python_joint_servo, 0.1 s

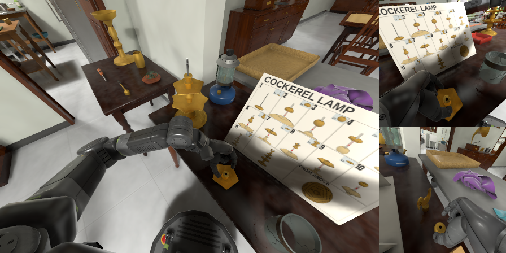R joints 83 78 -81 68 126 -53 -23, 535 -514 52, -4 41 -91, 100 9 0, 29, tips 15 16 125, 15 77 125, 7 43 74, -10 40 66, -22 39 60. L joints 61 30 -62 124 66 -65 40, 346 -56 56, -38 -32 -87, -65 76 0, 30, tips 15 -16 125, 15 -77 126, 7 -44 74, -10 -40 66, -22 -40 59. Torso joints 166. Base. Camera 169 15 499, 60 16 -78, 21 -98 -4
right.servo_j([1.454, 1.364, -1.411, 1.182, 2.205, -0.932, -0.395])
right.gripper.move(0.029)
right.move_thumb(0.015, 0.016, 0.125)
right.move_index(0.015, 0.077, 0.125)
right.move_middle(0.007, 0.043, 0.074)
right.move_ring(-0.010, 0.040, 0.066)
right.move_little(-0.022, 0.039, 0.060)
left.servo_j([1.064, 0.529, -1.083, 2.162, 1.152, -1.141, 0.702])
left.gripper.move(0.030)
left.move_thumb(0.015, -0.016, 0.125)
left.move_index(0.015, -0.077, 0.126)
left.move_middle(0.007, -0.044, 0.074)
left.move_ring(-0.010, -0.040, 0.066)
left.move_little(-0.022, -0.040, 0.059)
torso.move(0.166)
base.move(0.000, 0.000, 0.000)

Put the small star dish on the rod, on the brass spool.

right.move_little(-0.021, 0.039, 0.060)
left.servo_j([1.045, 0.529, -1.095, 2.156, 1.132, -1.127, 0.692])
left.gripper.move(0.028)
left.move_thumb(0.015, -0.018, 0.125)
left.move_index(0.015, -0.074, 0.126)
left.move_middle(0.007, -0.043, 0.073)
left.move_ring(-0.010, -0.040, 0.065)
left.move_little(-0.021, -0.039, 0.059)
base.move(0.000, 0.000, 0.001)
